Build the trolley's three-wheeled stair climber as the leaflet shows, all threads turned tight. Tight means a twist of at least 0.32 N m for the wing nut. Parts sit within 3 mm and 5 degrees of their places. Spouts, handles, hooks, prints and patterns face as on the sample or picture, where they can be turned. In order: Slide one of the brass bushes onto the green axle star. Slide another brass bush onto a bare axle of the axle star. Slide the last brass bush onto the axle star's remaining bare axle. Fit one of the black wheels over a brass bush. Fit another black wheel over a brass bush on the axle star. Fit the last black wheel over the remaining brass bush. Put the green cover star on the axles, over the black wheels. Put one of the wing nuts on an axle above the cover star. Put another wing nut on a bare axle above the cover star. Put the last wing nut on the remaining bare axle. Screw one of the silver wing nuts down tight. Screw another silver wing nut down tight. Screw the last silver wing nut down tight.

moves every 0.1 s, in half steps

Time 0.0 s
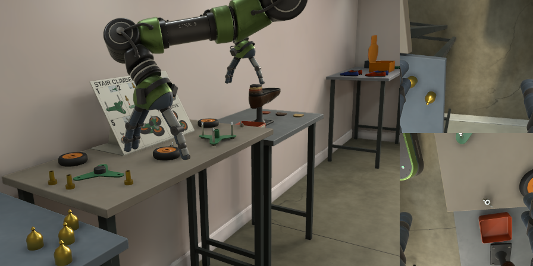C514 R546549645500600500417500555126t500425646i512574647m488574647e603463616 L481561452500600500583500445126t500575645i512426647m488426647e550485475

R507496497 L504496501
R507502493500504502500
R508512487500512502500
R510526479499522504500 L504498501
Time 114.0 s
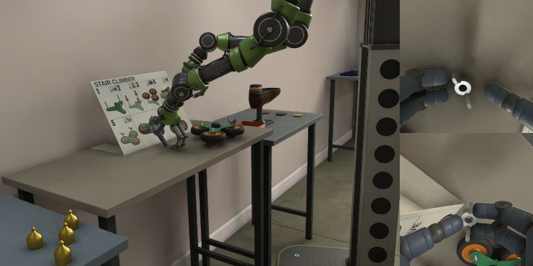C514 R494568665500600501598500519008t500488629i512514632m488511631e598508663 L474602595500600500422500562036t500527630i512474631m488474631e560502563

R535502358498466500500
R535516358498466500500
R532526362498466500500
R533538366498466500500
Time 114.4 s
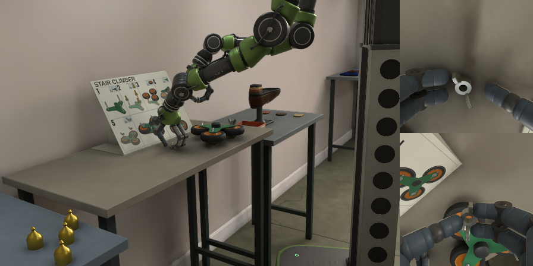C514 R499570643500600500593500538008t500488629i512514632m488511631e602509659 L474602595500600500422500562036t500527630i512474631m488474631e560502563

R528552381498468500500
R525562401500470500500
R516560434
R511552465
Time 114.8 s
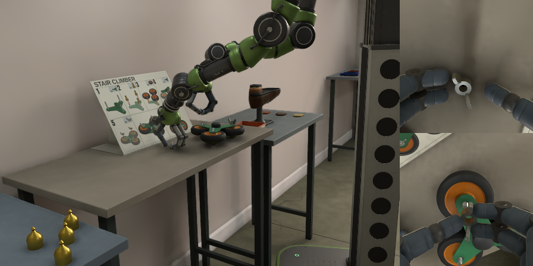C514 R503580628501600501586499551008t500488629i512514632m488511631e601509656 L474602595500600500422500562036t500527630i512474631m488474631e560502563

R506534487498496500500
R505518497
R502506500
hold
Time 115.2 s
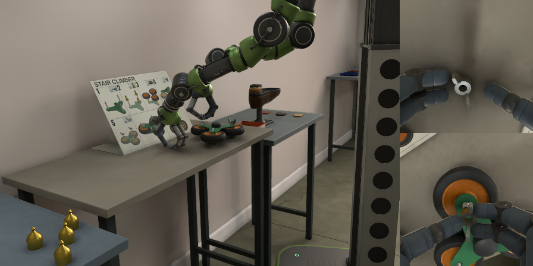C514 R503583627501600500585499552008t500488629i512514632m488511631e600509655 L474602595500600500422500562036t500527630i512474631m488474631e560502563

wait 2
R500500500500500502500
R498502502501500504500
R496506501
R498508500
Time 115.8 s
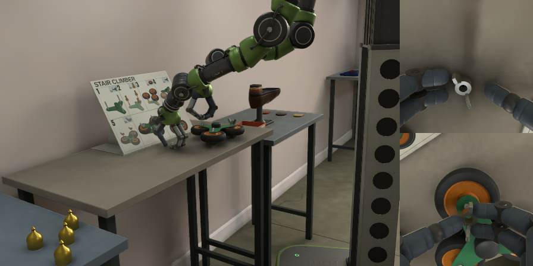C514 R502584627499600500585500552008t500488629i512514632m488511631e600509655 L474602595500600500422500562036t500527630i512474631m488474631e560502563

R500510500
R502512500
R502512500
R502512500
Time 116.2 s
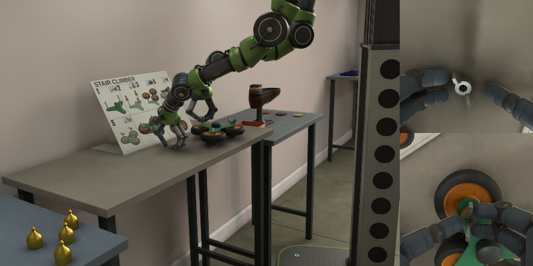C514 R502586627499600501585501552008t500488629i512514632m488511631e600509655 L474602595500600500422500562036t500527630i512474631m488474631e560502563

R502512500
R502512500
R502510500
hold
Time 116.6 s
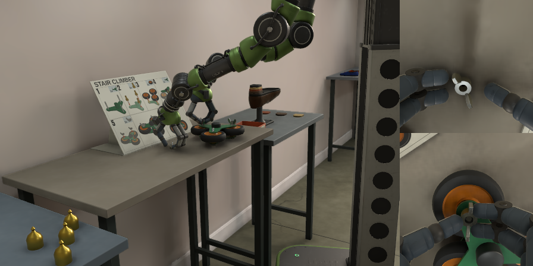C514 R502588627499600501585501552008t500488629i512514632m488511630e599508655 L474602595500600500422500562036t500527630i512474631m488474631e560502563

R502498500
hold
hold
hold
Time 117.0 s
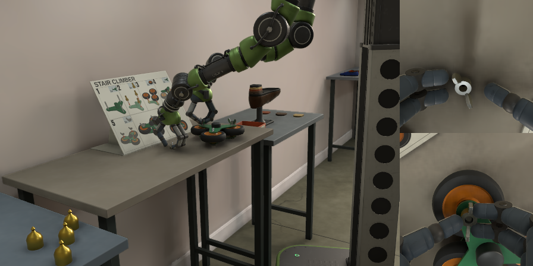C514 R502588627499600501585501552008t500488629i512514632m488511630e599508655 L474602595500600500422500562036t500527630i512474631m488474631e560502563

hold
hold
Lt500495500i500505500m500505500
Rt500503499i500494496m500498500
Lt500495500i500505500m500505500
